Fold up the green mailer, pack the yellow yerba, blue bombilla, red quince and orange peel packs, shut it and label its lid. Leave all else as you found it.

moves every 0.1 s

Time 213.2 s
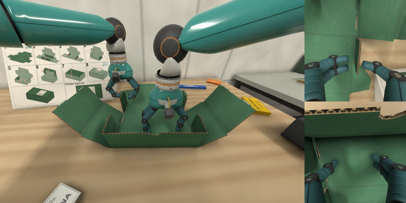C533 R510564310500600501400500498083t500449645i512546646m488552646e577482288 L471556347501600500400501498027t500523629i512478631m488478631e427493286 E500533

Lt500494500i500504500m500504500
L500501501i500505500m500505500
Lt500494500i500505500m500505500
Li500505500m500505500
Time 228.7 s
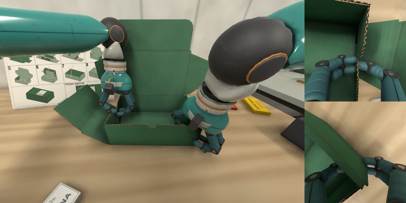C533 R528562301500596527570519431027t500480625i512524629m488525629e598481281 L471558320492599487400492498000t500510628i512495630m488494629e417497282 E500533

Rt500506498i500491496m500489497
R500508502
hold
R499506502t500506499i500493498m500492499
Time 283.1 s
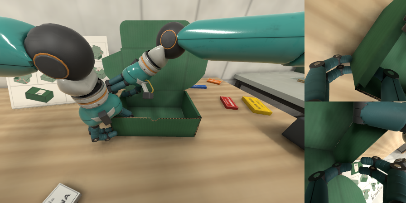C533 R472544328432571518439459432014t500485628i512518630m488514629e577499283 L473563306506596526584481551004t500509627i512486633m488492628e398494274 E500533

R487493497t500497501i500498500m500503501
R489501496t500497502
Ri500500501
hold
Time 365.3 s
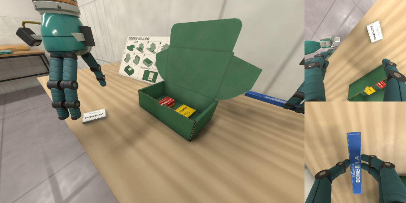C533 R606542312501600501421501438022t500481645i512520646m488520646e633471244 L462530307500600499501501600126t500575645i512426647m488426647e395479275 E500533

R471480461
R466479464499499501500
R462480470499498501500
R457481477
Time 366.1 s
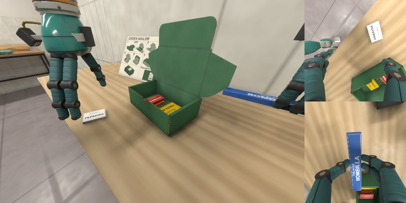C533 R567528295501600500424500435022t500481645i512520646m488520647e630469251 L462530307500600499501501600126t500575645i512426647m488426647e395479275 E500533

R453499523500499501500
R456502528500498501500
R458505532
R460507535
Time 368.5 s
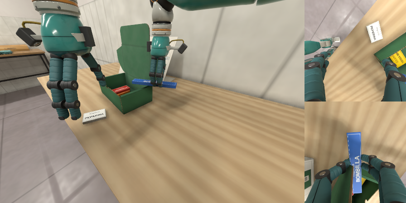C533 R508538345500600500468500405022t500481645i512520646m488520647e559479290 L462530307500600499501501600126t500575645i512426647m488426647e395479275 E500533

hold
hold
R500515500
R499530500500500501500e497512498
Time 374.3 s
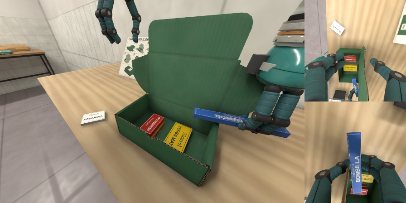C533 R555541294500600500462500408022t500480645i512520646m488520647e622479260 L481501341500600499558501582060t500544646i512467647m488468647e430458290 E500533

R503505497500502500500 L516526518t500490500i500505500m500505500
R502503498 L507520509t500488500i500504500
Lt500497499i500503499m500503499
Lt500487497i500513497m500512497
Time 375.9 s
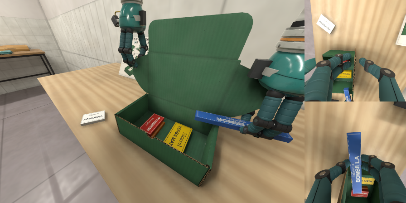C533 R556543293500600500460500408022t500480645i512520646m488520647e623480259 L486519345500600500556500583019t500519645i512482646m488482646e436468291 E500533

Lt500497500i500503500m500504500
Lt500496500
Lt500496500i500504500m500505500
Lt500496500i500504500m500505500
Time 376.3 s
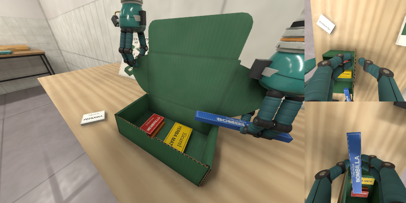C533 R556543293500600500460500408022t500480645i512520646m488520647e623480259 L486519345500600500556500583013t500516645i512485646m488486646e436468291 E500533

Lt500496500m500505500
Lt500496500i500504500m500505500
Lt500496500i500504500m500505500
Lt500496500m500505500
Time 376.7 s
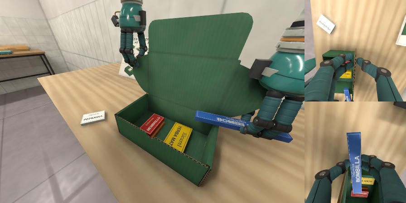C533 R556543293500600500460500408022t500480645i512520646m488520647e623480259 L486519345500600500556500583005t500512645i512488646m488490647e436468291 E500533

Lt500496501i500504501m500501500
Lt500501500i500504500
Lt500501500i500505500
Lt500493497i500504498m500507497
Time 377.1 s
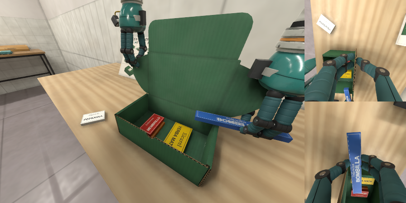C533 R556543293500600500460500408022t500480645i512520646m488520647e623480259 L486519345500600500556500583002t500511646i512492647m488491647e436468291 E500533

Lt500479490i500512494m500516493
Lt500470482i500520489m500523488
Lt500469479i500523487m500525486
Lm500526486
hold
Lt500471480i500523486
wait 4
L500499500
hold
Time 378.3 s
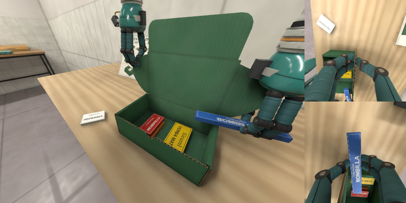C533 R556543293500600500460500408022t500480645i512520646m488520647e623480259 L486519345500600500556500583000t500507645i512493646m488493646e436468291 E500533

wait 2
R501500500
R502500498
R503499497
R504499497
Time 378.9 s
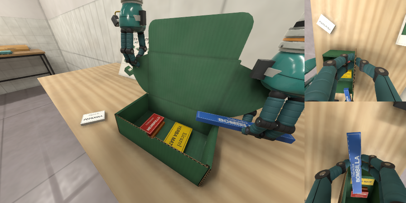C533 R557543292500600500460500408022t500480645i512520646m488520647e623479259 L486519345500600500556500583000t500507645i512493646m488493646e436468291 E500533

R504499498
R504499498
R504499497
R504499497
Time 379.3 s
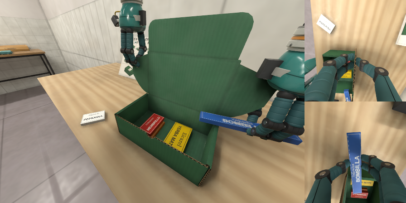C533 R559542291500600500460500408022t500480645i512520646m488520647e625478257 L486519345500600500556500583000t500507645i512493646m488493646e436468291 E500533

R504499497
R504499497
R504500497
R504500498
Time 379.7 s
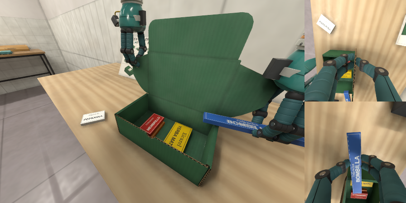C533 R560542290500600500460500408022t500480645i512520646m488520647e626477255 L486519345500600500556500583000t500507645i512493646m488493646e436468291 E500533

R504499498
R504499497
R504499497
R504499497
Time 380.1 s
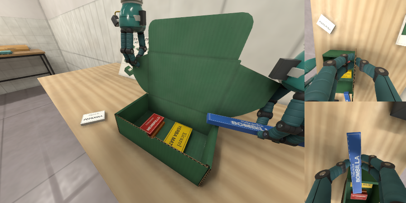C533 R562542289500600500460500408022t500480645i512520646m488520647e627476253 L486519345500600500556500583000t500507645i512493646m488493646e436468291 E500533

R504499497
R504499497
R504499498
R503499498
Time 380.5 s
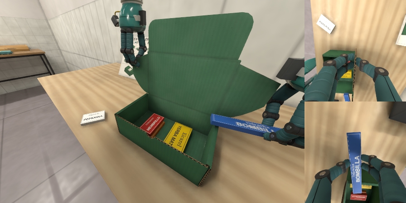C533 R564541287500600500460500408022t500480645i512520646m488520647e629475251 L486519345500600500556500583000t500507645i512493646m488493646e436468291 E500533

R503500497
R504500497 Lt500471481i500523487m500526485
R505499498
R504499497
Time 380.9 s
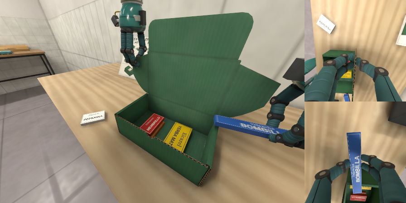C533 R566541286500600500460500408022t500480645i512520646m488520647e630474250 L486519345500600500556500583000t500507645i512493646m488493646e436468291 E500533

R503499498
hold
hold
hold
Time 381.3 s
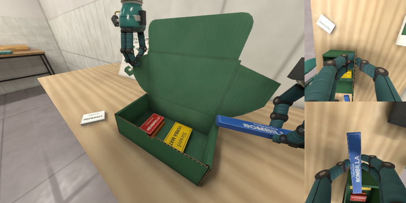C533 R566541286500600500460500408022t500480645i512520646m488520647e630474249 L486519345500600500556500583000t500507645i512493646m488493646e436468291 E500533

R495498488500507500500
R490495476500513500500
R485494474500513499500
R480495478500510499500
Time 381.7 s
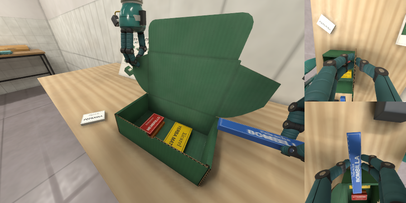C533 R561539277500600500446501416022t500480645i512520646m488520647e630474249 L486519345500600500556500583000t500507645i512493646m488493646e436468291 E500533

R473497488 L500500500
R467498500
R463498513
R460499523
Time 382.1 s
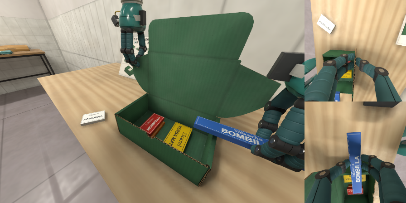C533 R547538279501600500444501417022t500480645i512520646m488520647e621480261 L486519345500600500556500583000t500507645i512493646m488493646e436468291 E500533

R459499527
R460499527
R461500527500500501500
R463501528
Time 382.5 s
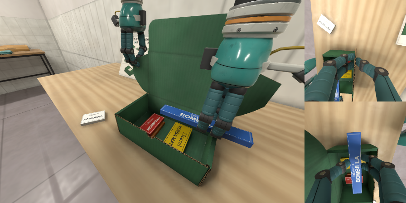C533 R529538291500600500444500417022t500480645i512520646m488520647e604485275 L486519345500600500556500583000t500507645i512493646m488493646e436468291 E500533

R464501528
R465501527
R465501528
R467501526
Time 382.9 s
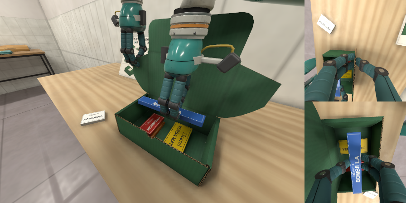C533 R514539303500600499444500417022t500480645i512520646m488520647e587486283 L486519345500600500556500583000t500507645i512493646m488493646e436468291 E500533

R480501516
R493500505
hold
hold
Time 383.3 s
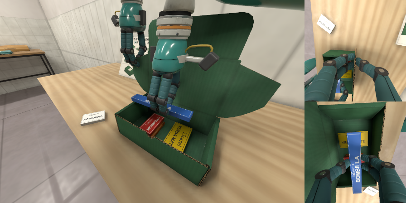C533 R510539306500600500444500417022t500480645i512520646m488520647e581486285 L486519345500600500556500583000t500507645i512493646m488493646e436468291 E500533

R501500500
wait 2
R501500500
hold
Lt500472482m500527484
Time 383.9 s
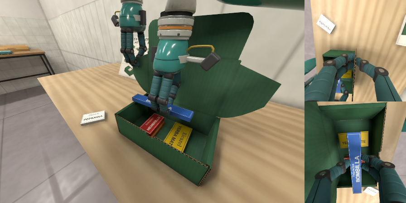C533 R511539306500600500444500417022t500480645i512520646m488520647e582486285 L486519345500600500556500583000t500507645i512493646m488493646e436468291 E500533

hold
R500499500
R504501497
R512504493
R514512492
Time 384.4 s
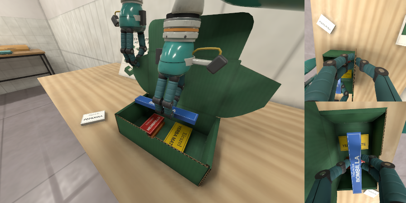C533 R514540304500600500444500417022t500480645i512520646m488520647e584486284 L486519345500600500556500583000t500507645i512493646m488493646e436468291 E500533

R508523495e507508495
R502530499
R500531501 L500500500
R499524500
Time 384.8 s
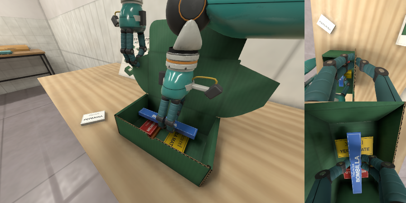C533 R515551304500600500444500417022t500480645i512520646m488520647e586491282 L486520345500600500556500583000t500507645i512493646m488493646e436468290 E500533

R500511499
R500502500
hold
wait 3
R500501500
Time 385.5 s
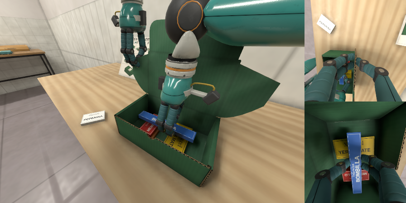C533 R515554303500600500444500417022t500480645i512520646m488520647e586493282 L486519345500600500556500583000t500507645i512493646m488493646e436468290 E500533

R500503500
R500505500
R500505500
R500505500
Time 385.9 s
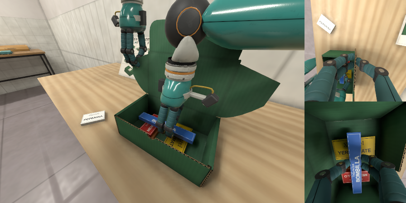C533 R515556303500600500444500417022t500480645i512520646m488520647e586494281 L486519345500600500556500583000t500507645i512493646m488493646e436468290 E500533

R500505500
R500505500
R500505500500501500500
R500505500
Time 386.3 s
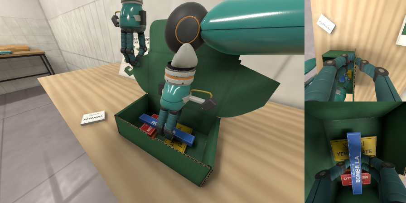C533 R515559303500600500443500418022t500480645i512520647m488520647e586495281 L486519345500600500556500583000t500507645i512493646m488493646e436468290 E500533

R500505499
R500505499
R500499500 L500500500
hold
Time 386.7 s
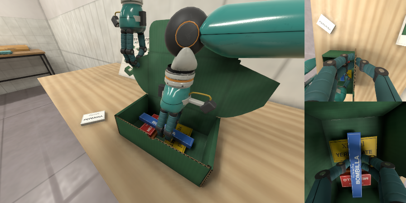C533 R515559303500600500443500418022t500480645i512520647m488520646e586496281 L486520345500600500556500583000t500507645i512493646m488493646e436468290 E500533

hold
hold
hold
hold
R501499500
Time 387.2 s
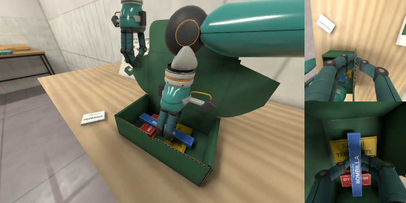C533 R515559303500600500443500418022t500480645i512520647m488520646e586496281 L486520345500600500556500583000t500507645i512493646m488494646e436468290 E500533

hold
R500499500
hold
R500500500
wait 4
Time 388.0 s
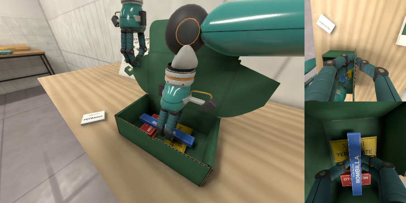C533 R515559303500600500443500418022t500480645i512520647m488520646e586495281 L486520345500600500556500583000t500507645i512493646m488494646e436468290 E500533

R499500500
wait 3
Rt500509497i500493498m500494498 Lt500485492i500513494m500514493
Rt500499500i500499500m500499500 Lt500499500i500501500m500501500
Rt500498500i500502500m500501500 Lt500501500i500499500m500499500
Rt500498500i500503500m500503500 Lt500502500i500497500m500497500
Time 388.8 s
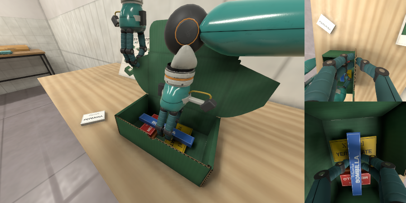C533 R515559303500600500443500418026t500478646i512521647m488521647e586495281 L486519345500600500556500583001t500509646i512492647m488492647e436468290 E500533

Rt500497500i500504500m500504500 Lt500503499i500497499m500497499
Rt500494500i500506500m500506500 Lt500508500i500492500m500492500
Lt500512500i500489500m500489500
hold
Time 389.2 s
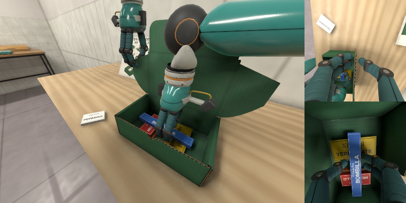C533 R515559303500600500443500418037t500472646i512527647m488527647e586495281 L486520345500600500556500583018t500519645i512483646m488483646e436468290 E500533

Lm500494500
hold
hold
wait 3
R500491499 L500493500
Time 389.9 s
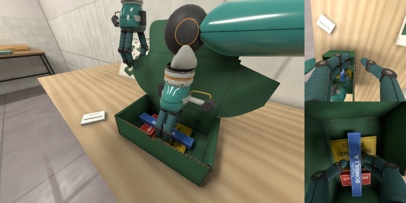C533 R515559303500600500443500418039t500472646i512528647m488527647e586495281 L486520345500600500556500583026t500522645i512480646m488479646e436468290 E500533

R500474498 L500481500
R499461498 L500472500
R499458498 L500470500
R499460490 L494475492
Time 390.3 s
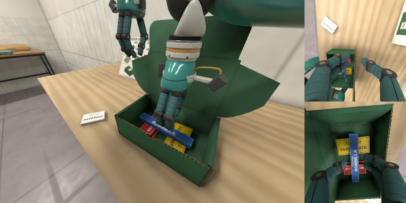C533 R515547303500600500443500418039t500472646i512528647m488528647e586488283 L486511345500600500556500583026t500522645i512480646m488479646e437463290 E500533

R499465475 L485482478
R498468464 L477487468
R498469461 L474487465e456491490
R499476470e499482504 L481491472e467486490
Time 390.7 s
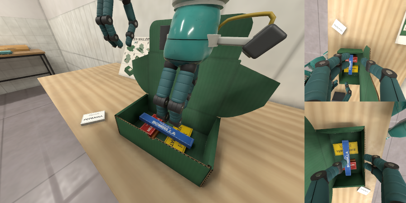C533 R514530289500600501443500418039t500472646i512528647m488528647e588483284 L478503333500600501556500583026t500522645i512480646m488479646e421460288 E500533

R500489486e499486503 L492496486e485490495
R501499498499500499500
hold
hold
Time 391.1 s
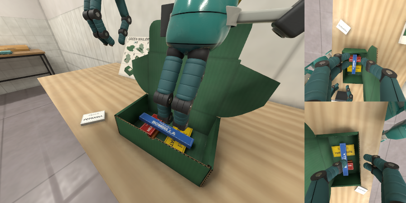C533 R514527286501600500443500418039t500472646i512528647m488528647e587479285 L476502329500600500556500583026t500522645i512480646m488479646e416458286 E500533

hold
R499500499
hold
R499500500
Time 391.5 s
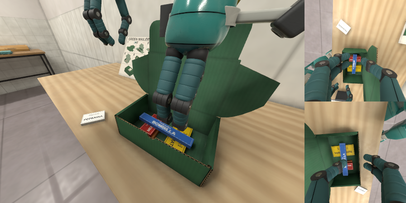C533 R514527286501600500443500418039t500472646i512528647m488528647e587479285 L476501329500600500556500583026t500522645i512480646m488479646e417458286 E500533

hold
hold
hold
R519487496i500499500 L489501498t500506500i500493500m500494500
